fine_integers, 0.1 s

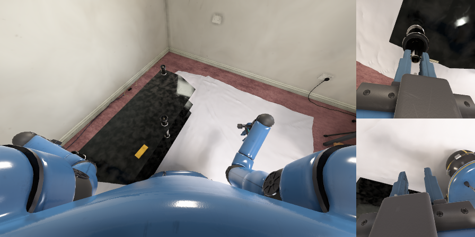R 411 -450 563, 0 0 -100, -100 0 0, 32. L 298 691 584, 0 0 -100, -24 -97 0, 19. Base. Head 0 58. Camera 98 0 1318, 52 0 -85, 0 -100 0
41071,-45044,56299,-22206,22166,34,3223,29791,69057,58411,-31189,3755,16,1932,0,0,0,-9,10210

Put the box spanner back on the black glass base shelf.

41076,-45048,56290,-22207,22166,36,3223,29801,69062,59130,-31278,2937,18,931,14,-26,0,7,10210
